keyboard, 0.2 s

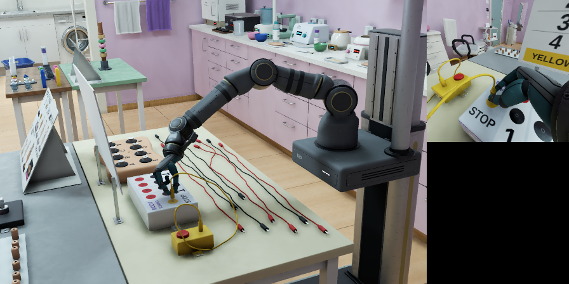R -144 604 1277, 32 75 -58, -85 -4 -52, 1, tips 13 30 104, 13 51 105, 5 37 55. Base. Camera 1456, -1 34 94, 100 4 0

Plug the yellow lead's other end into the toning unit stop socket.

> x1 thumb 0 1 -1 index -1 -2 -1
